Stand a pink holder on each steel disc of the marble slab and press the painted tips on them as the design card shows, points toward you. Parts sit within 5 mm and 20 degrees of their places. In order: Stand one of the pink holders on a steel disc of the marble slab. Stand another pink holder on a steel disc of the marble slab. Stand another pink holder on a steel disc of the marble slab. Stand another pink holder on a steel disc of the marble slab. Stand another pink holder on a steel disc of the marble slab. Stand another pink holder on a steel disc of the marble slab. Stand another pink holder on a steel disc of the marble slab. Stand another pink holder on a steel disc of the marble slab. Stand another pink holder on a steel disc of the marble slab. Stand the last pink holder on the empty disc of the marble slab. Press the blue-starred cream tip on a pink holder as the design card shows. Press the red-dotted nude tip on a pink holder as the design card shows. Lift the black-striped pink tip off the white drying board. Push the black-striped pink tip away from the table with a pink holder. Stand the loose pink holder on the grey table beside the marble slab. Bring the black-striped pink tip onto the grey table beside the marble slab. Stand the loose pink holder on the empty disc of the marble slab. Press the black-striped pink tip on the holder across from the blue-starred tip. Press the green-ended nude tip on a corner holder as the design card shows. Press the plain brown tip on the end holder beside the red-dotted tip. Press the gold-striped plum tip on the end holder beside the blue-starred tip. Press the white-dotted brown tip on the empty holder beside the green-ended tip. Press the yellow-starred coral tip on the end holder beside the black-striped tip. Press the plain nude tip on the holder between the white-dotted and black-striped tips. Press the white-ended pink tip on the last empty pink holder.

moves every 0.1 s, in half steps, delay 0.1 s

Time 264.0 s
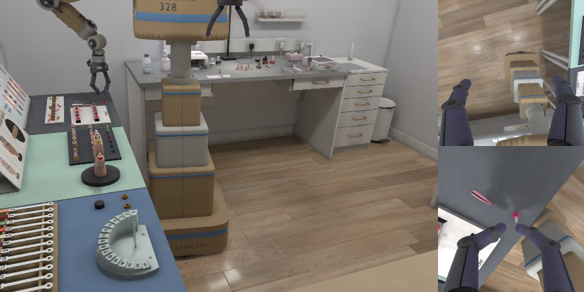C525 R363644701500600500563500578014t500484646i500515646e320537688 L510554616500600500402500481126t500575646i500426647e548479654

R504504507
R504504507
R502504506
R502504506
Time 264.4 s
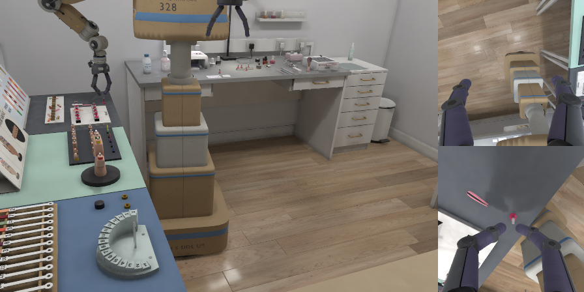C525 R363646702499600500563500578014t500484646i500515646e321539689 L510554616500600500402500481126t500575646i500426647e548479654

R504504505
hold
R501502504
hold
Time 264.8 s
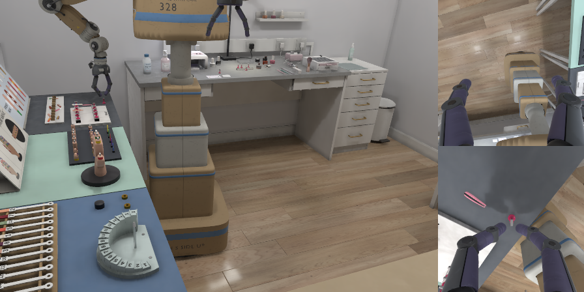C525 R364647702499600500563500578014t500484646i500515646e321540690 L510554616500600500402500481126t500575646i500426647e548479654

R501500502
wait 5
R501498502
hold
hold
R503512501500492500500
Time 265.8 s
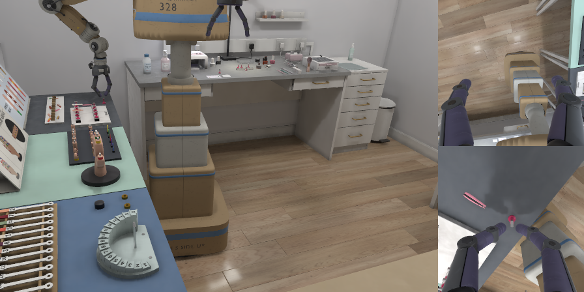C525 R363648703499600500563500578014t500484646i500515646e321540690 L510554616500600500402500481126t500575646i500426647e548479654

R505524503499484498500
R505520503499488498500
R503510503t500504500i500496500
hold
